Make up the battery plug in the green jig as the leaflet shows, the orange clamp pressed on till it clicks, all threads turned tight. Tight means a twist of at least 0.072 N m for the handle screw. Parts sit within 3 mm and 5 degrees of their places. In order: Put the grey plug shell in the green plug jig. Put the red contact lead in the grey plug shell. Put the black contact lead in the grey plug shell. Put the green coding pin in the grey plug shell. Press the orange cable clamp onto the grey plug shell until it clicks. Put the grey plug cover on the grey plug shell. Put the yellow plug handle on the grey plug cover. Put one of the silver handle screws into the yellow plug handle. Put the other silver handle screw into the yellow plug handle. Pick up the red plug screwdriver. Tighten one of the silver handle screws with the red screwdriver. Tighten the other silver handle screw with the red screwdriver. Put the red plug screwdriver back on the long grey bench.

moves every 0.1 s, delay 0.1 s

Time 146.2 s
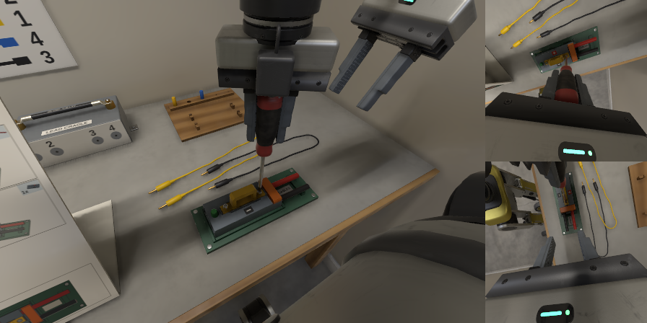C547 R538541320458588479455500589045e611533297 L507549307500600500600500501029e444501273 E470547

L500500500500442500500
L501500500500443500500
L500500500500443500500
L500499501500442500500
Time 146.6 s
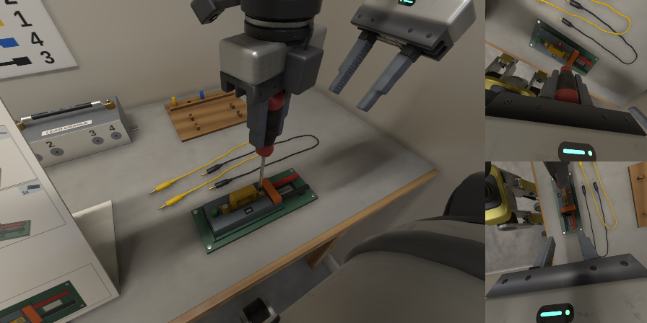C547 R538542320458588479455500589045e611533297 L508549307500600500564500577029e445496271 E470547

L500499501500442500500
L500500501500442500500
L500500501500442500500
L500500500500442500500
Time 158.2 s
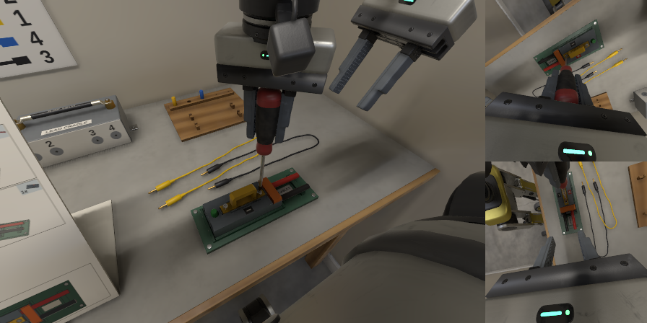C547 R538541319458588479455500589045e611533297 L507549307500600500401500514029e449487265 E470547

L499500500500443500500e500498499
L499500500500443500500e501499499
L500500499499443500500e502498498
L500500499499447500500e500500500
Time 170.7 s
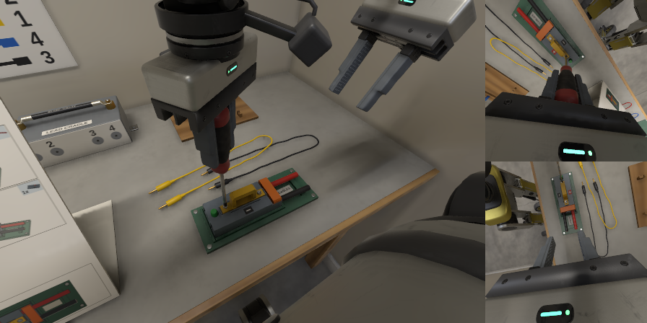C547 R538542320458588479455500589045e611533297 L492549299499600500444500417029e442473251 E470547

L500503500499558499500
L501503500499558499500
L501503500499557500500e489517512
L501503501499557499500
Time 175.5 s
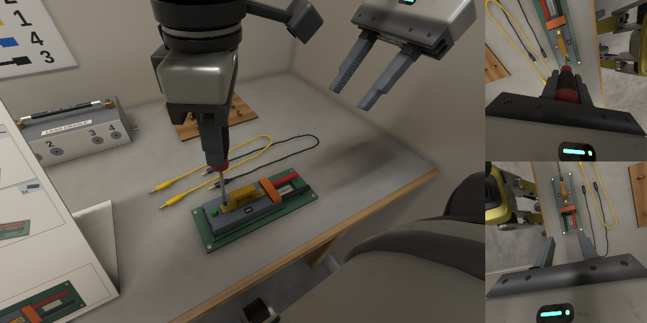C547 R538541320458588479455500589045e611533297 L491548299500600500499500400029e446470248 E470547

L500505500500523500500
L500503500500547500500
L500503501499558500500
L500503501499560500500
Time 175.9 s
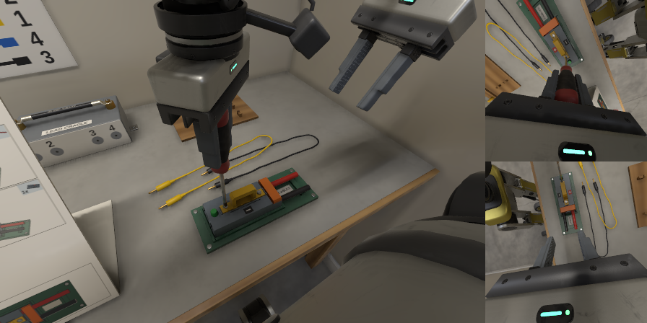C547 R538541320458588479455500589045e611533297 L492549299500600500459500409029e444472250 E470547

L500503500500560499500
L500503500500560499500e484516513
L500503501499560499500
L501503501500560500500
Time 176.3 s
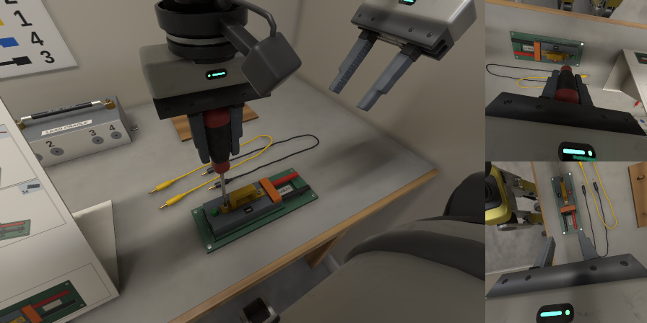C547 R538541320458588479455500589045e611533297 L492549299500600500403500474029e436478256 E470547

L500503500500559500500
L500503500500559499500
L500503500499560499500
L500503500499560500500e492517510
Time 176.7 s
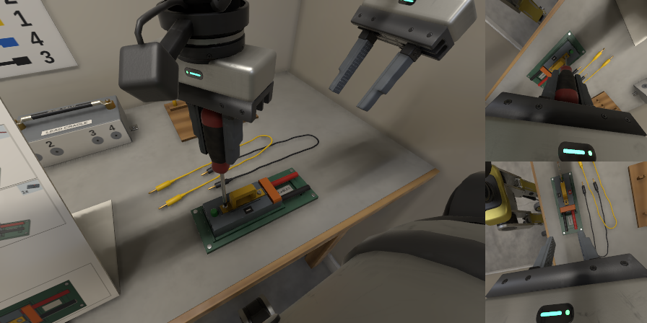C547 R538541320458588479455500589045e611533297 L492550299500600500418500557029e431486262 E470547

L500503499500560500500
L500503499500560499500
L500503500499560499500
L500503500499560500500
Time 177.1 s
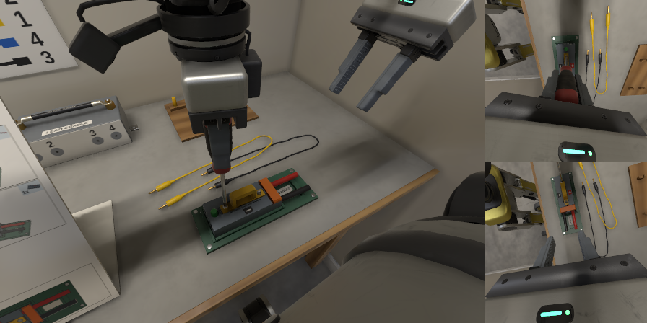C547 R538542320458588479455500589045e611533297 L492550299500600500492500600029e428493266 E470547

L500503499500560500500
L500503499500560499500e496515506
L499503500499560499500
L500503500499560500500
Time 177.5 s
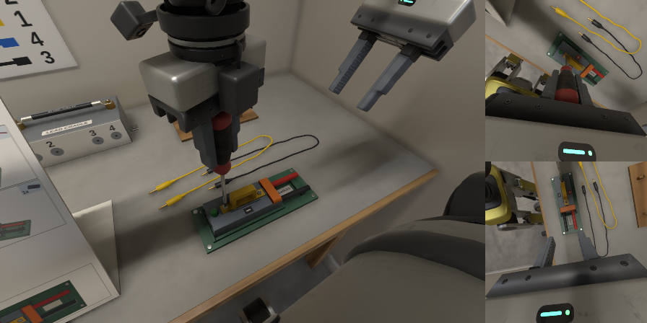C547 R538542320458588479455500589045e611533297 L492550299500600501572500569029e427500269 E470547

L500503499500560500500
L499503499500555500500
L499503500499535499500
hold
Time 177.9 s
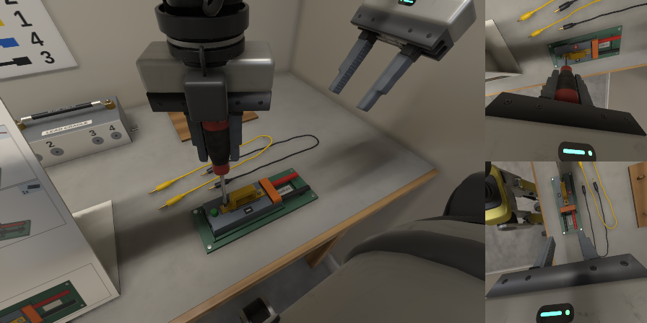C547 R538541320458588479455500589045e611533297 L492550298500600501600500496029e426506271 E470547

L500503500499503500500
hold
L500502500
L500499500499497500500
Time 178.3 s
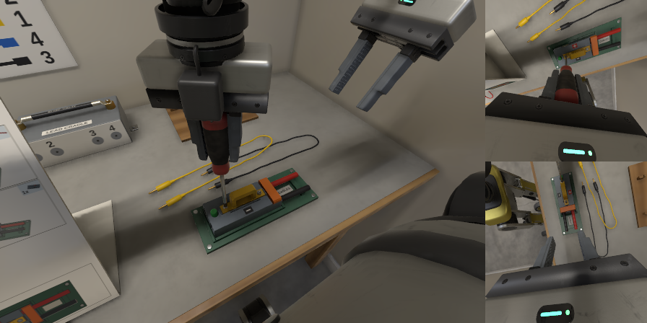C547 R538542320458588479455500589045e611533297 L492550299500600500600500491029e426507271 E470547

L500495500499490500500
L500495500500472500500
L500497500500453500500e500486494
L500499501500444500500
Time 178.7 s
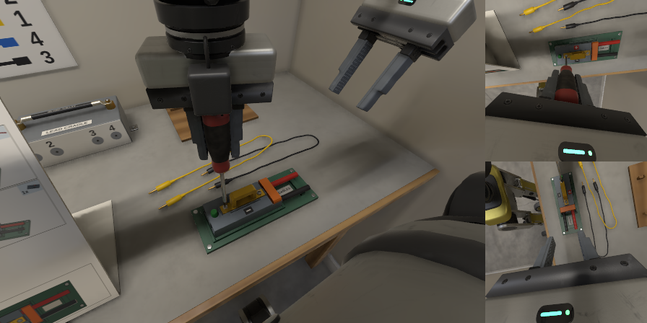C547 R538541319458588479455500589045e611533297 L492548298500600500598500521029e427505271 E470547

L501500501500442500500
L501500501500442500500
L500500501501443500500
L500499501501443500500
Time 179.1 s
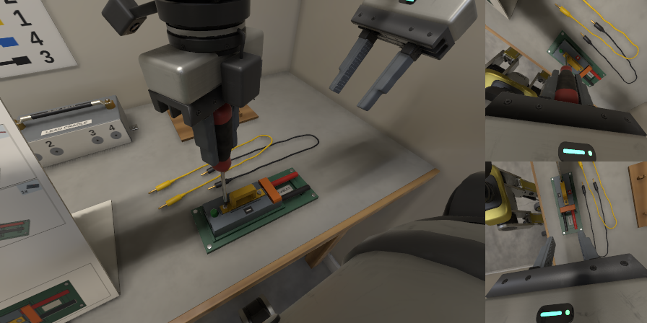C547 R538541319458588479455500589045e611533297 L492548299500600500548500588029e427499268 E470547

L500500500500442500500e504483492
L500500500499442500500
L500500501500442500500
L500500501500442500500
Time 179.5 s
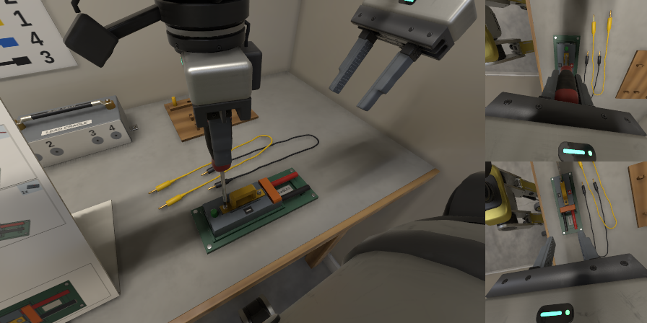C547 R538541320458588479455500589045e611533297 L492548299500600500464501593029e429492265 E470547

L499499500500442500500e507482489
L499499500500443500500
L500500500500443501500
L499500500500442501500
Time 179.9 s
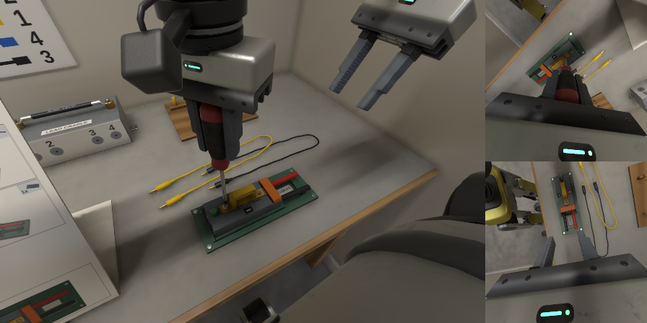C547 R538541319458588479455500589045e611533297 L492548299500600500405500533029e431485261 E470547

L499500500500442500500e512482487
L499500499500442500500
L500499499500442500500
L500499500500443500500
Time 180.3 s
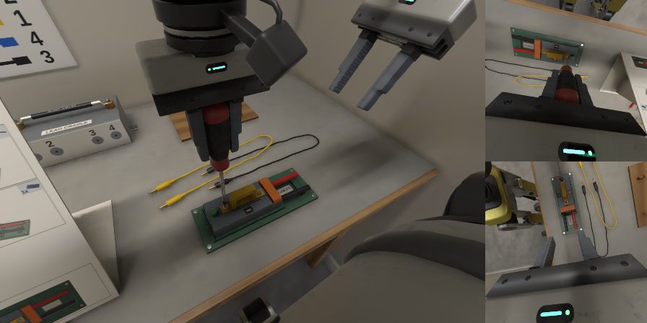C547 R538541320458588479455500589045e611533297 L491548299500600500414500448029e437477255 E470547

L499500500500443500500
L499500499500442500500
L500500499500446500500
L501503500500467500500
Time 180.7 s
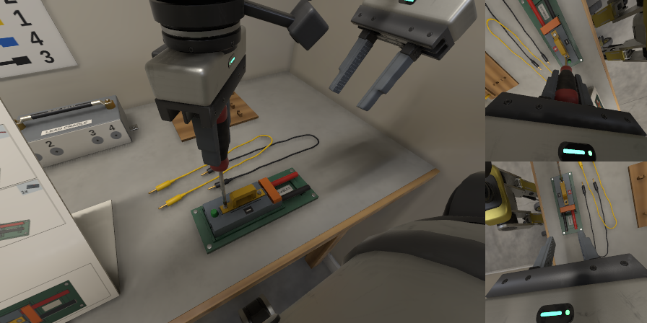C547 R538541319458588479455500589045e611533297 L491548299500600500484500401029e444471249 E470547

L500507500500492500500
L499506500499523500500e495505506
L500503501500547500500e485509511
L500503501500557500500
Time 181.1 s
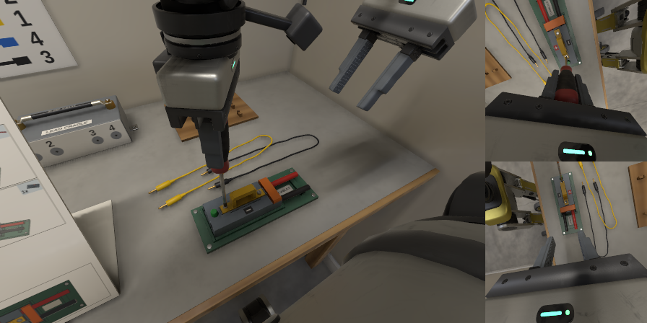C547 R538541320458588479455500589045e611533297 L491550299500600500479500402029e446470249 E470547

L500503501500559500500
L500503501500560500500
L500503501500560500500
L500503501500560499500
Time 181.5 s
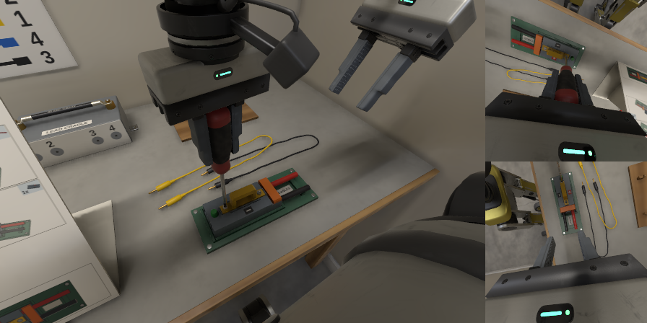C547 R538541320458588479455500589045e611533297 L492550299499600500412499453029e438477255 E470547

L500503501500560499500
L500503500500560499500e488517511
L500503500500560499500
L500503500500560499500
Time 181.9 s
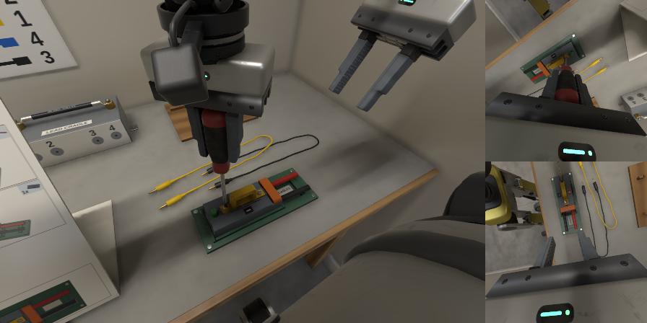C547 R538541320458588479455500589045e611533297 L492550299500600500408500538029e432484260 E470547

L500503500500560500500
L500503500500560500500
L500503500500560499500
L500503500500560499500e494517508
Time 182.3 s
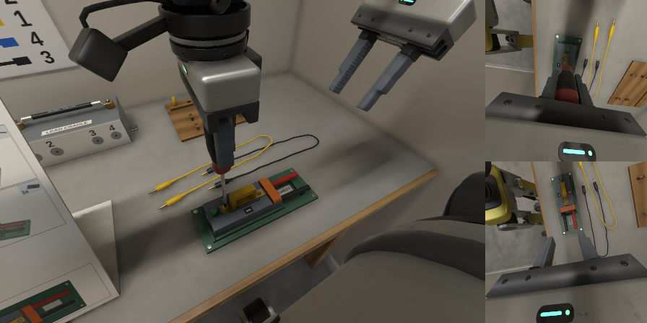C547 R538541320458588479455500589045e611533297 L492550299500600500471500596029e429492265 E470547

L500503500500560499500
L500503500500559500500
L500503500500559500500
L500503500500560499500
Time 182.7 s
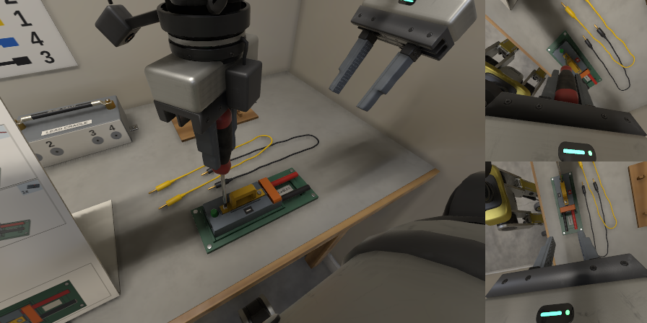C547 R538541320458588479455500589045e611533297 L492550299500600500555500584029e427498268 E470547

L499503500500560499500e497514505
L499503500500560499500
L500503500500556500500
L500503500500536500500
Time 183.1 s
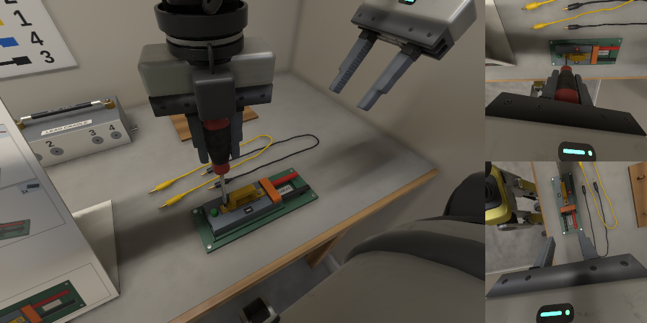C547 R538541320458588479455500589045e611533297 L492550299500600500599500511029e426504270 E470547

hold
hold
hold
L500499500499497500500
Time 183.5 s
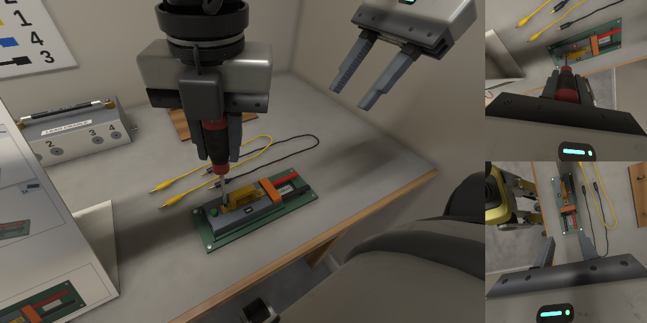C547 R538541320458588479455500589045e611533297 L492550298500600500600500491029e426506271 E470547

L500495500499491500500
L500495500500472500500
L500497500501453500500
L500499501500444500500
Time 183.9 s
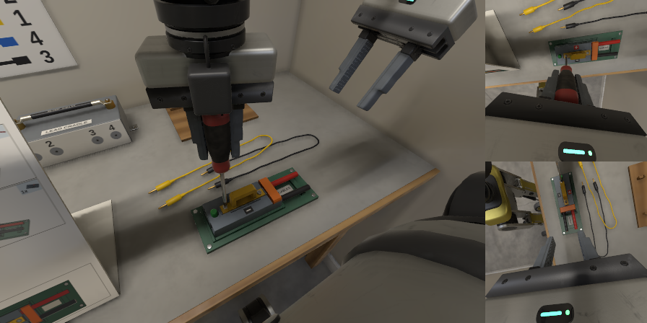C547 R538541319458588479455500589045e611533297 L492548298500600500598500521029e427504271 E470547

L501500501500442500500e501485494
L501500501500442500500
L500499500500442500500
L500500501500442500500
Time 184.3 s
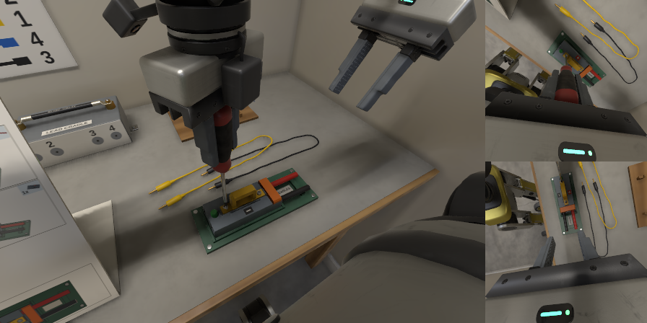C547 R538541320458588479455500589045e611533297 L492549299500600500548500588029e427499268 E470547

L500500501500442500500e504483491
L500500501500443500500
L500499501501443500500
L500500501500442501500
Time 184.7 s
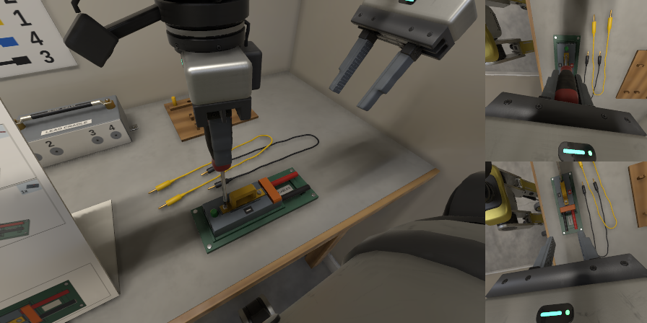C547 R538541319458588479455500589045e611533297 L492548299500600500464500593029e429492265 E470547

L499500500500442500500
L499500500500442500500e508482489
L499499500500442500500
L500499500500443500500
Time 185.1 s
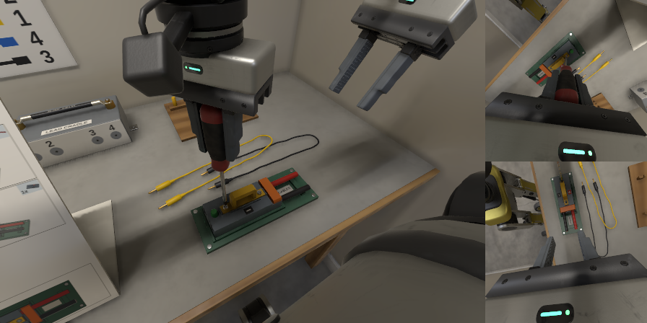C547 R538541320458588479455500589045e611533297 L492548299500600500405500532029e431485261 E470547

L500500500500443500500
L499500499500442501500
L499500499500442501500e517482486
L500500500500442500500
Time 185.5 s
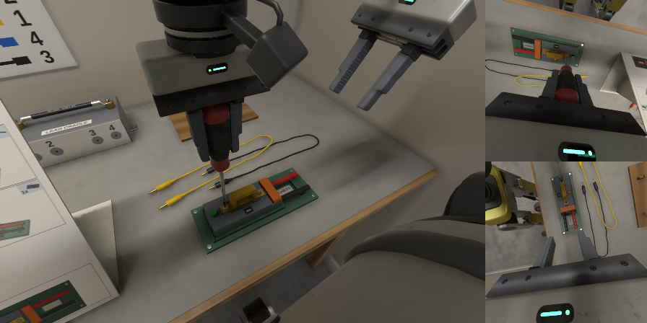C547 R538541319458588479455500589045e611533297 L492548299500600500414500448029e436478256 E470547

L500499500500443500500
L499499499500443500500
L500500499500446500500
L500504500500466500500e508497496
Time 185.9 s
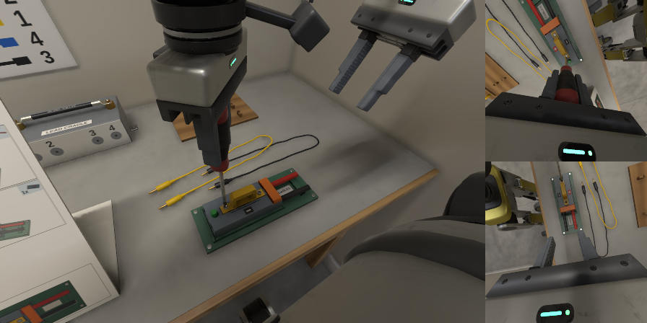C547 R538541320458588479455500589045e611533297 L491549299500600500483500401029e444471249 E470547

L500507500500492500500e496504505
L500505500500523500500
L500503500500547500500
L500503501500558500500
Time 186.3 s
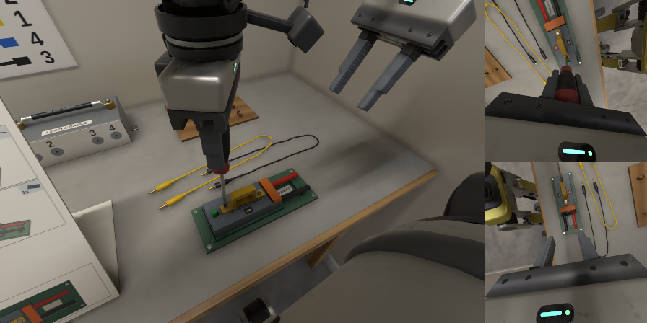C547 R538541320458588479455500589045e611533297 L492550299500600500479500402029e444471250 E470547

L499503501499560500500
L500503501500560500500
L500503501500559500500
L500503501500560500500
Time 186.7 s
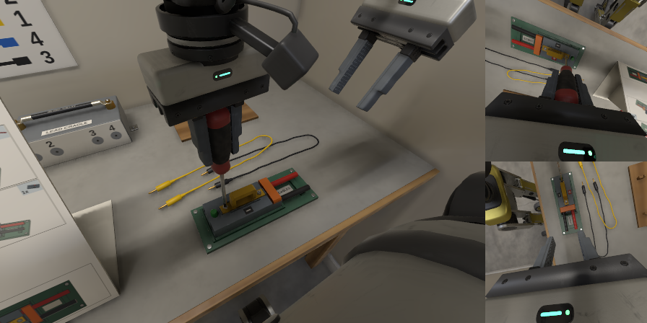C547 R538541320458588479455500589045e611533297 L492550299500600500412500453029e436478256 E470547

L500503501500560499500e488517511
L500503500500560499500
L500503500500560500500
L501503500500560500500
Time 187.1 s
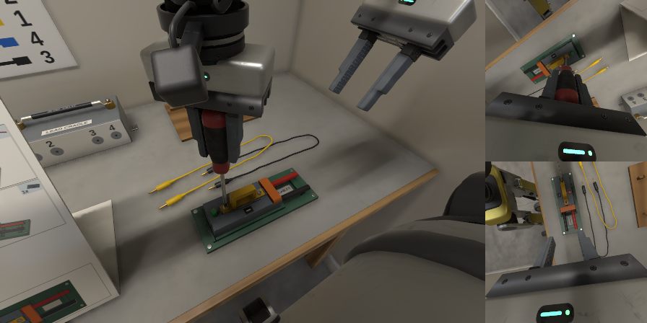C547 R538541320458588479455500589045e611533297 L492550299500600500408500538029e431486261 E470547

L500503500500560499500
L500503500500560499500
L500503500500560499500
L501503500500560500500e497511505
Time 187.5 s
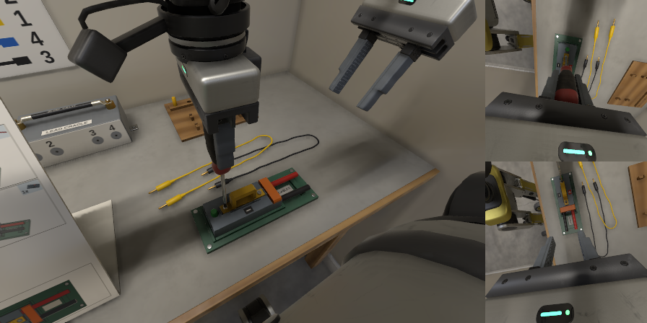C547 R538541320458588479455500589045e611533297 L492550299500600500471500596029e428493266 E470547

L500503500500560499500
L500503500500560499500
L500503500500560499500e497514506
L500503500500560500500
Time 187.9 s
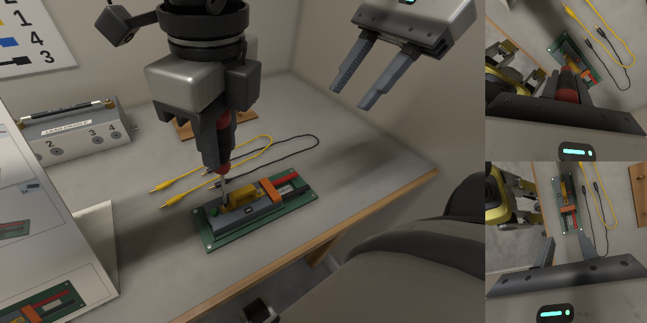C547 R538541319458588479455500589045e611533297 L492550299500600500555500583029e427499268 E470547

L500502500500560500500
L500502500500560499500
L500503500500555499500
L500502500500535499500
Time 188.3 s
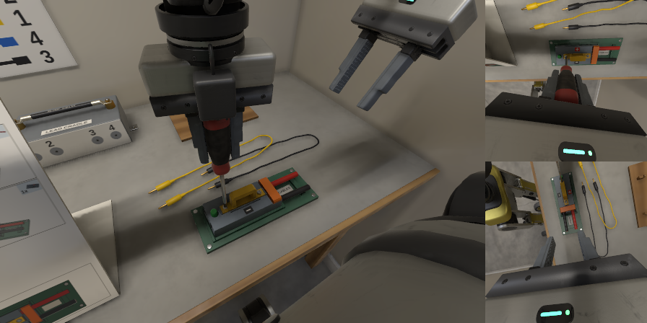C547 R538541320458588479455500589045e611533297 L492550299500600500599500511029e426504270 E470547

L500502500500514500500
hold
hold
L500499500499497499500
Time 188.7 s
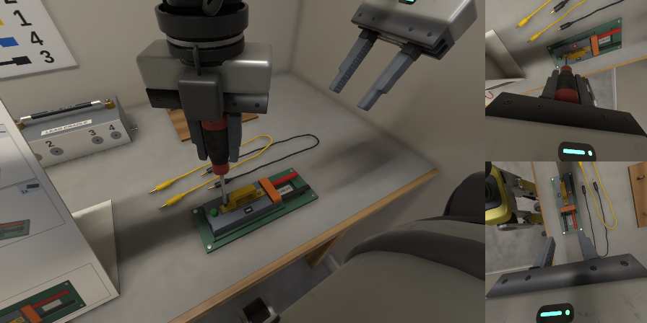C547 R538541320458588479455500589045e611533297 L492550299500600500600500491029e426506271 E470547

L500495500499490499500
L500495500500472500500
L501497500500453500500
L501499501500444500500e501484494
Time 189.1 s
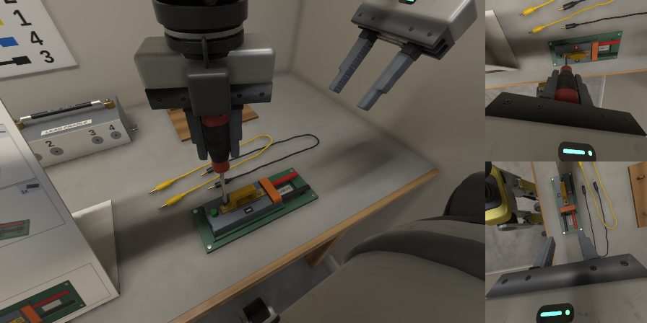C547 R538541319458588479455500589045e611533297 L492548298500600500598500521029e426505271 E470547

L500500501500443500500
L500500500500442500500
L500500500500442500500
L500499501500442500500
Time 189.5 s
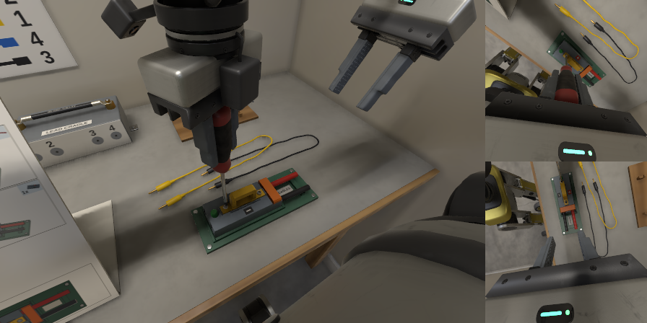C547 R538541320458588479455500589045e611533297 L492549299500600500548500588029e427499268 E470547

L500500501500442500500e505483492
L500500501500442500500
L500499501500443500500
L500500500500443500500
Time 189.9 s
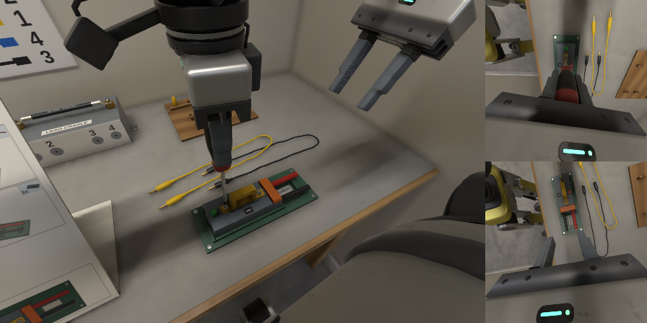C547 R538541319458588479455500589045e611533297 L492549299500600500463500593029e428492265 E470547

L500500500500442500500e508482490
L499500500499442500500
L499499500500442500500
L499500500500442501500
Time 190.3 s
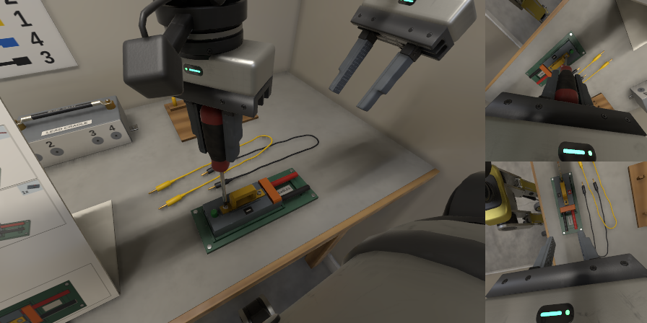C547 R538541320458588479455500589045e611533297 L492549299501600500405501532029e431485261 E470547

L500500500500443501500e514482487
L500500500500443500500
L499499500500442500500
L499499499500442500500
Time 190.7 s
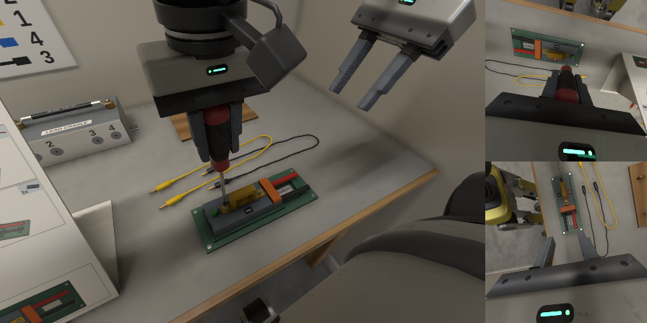C547 R538541319458588479455500589045e611533297 L492549299500600500414500449029e437477255 E470547

L500500499500442500500
L500500499500442500500e521485485
L500500500500447500500
L500503500500467500500e507497497
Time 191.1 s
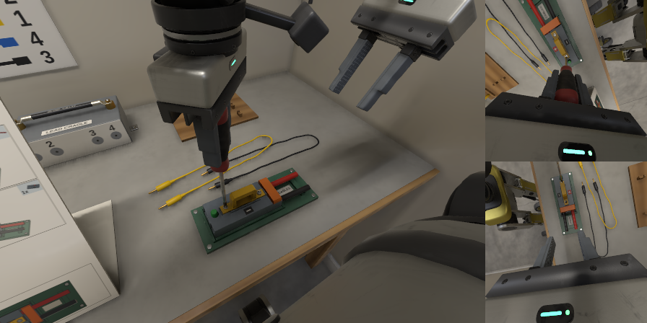C547 R538541320458588479455500589045e611533297 L491549299500600500484500401029e444471249 E470547

L500507500500492500500
L499505500499523500500
L500502500500547500500
L500503500500557500500
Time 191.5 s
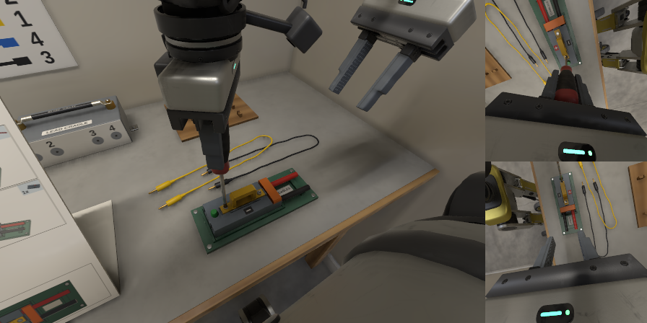C547 R538541320458588479455500589045e611533297 L491550299500600500479500402029e444471250 E470547

L500503501500559500500
L500503501500560500500
L500503501500560500500
L500503501500560500500
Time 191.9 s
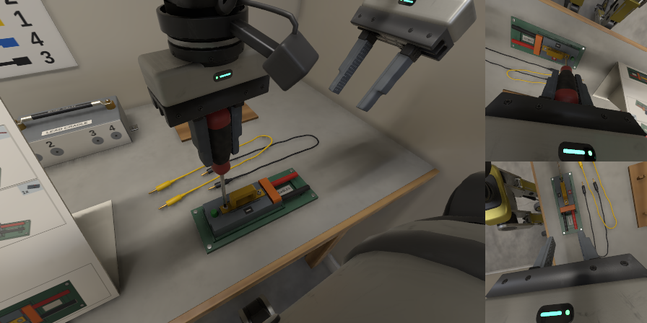C547 R538541320458588479455500589045e611533297 L492550299500600500412500453029e437478256 E470547

L500503501500560499500
L500503501500560499500
L500503500500560499500
L500502500500560500500
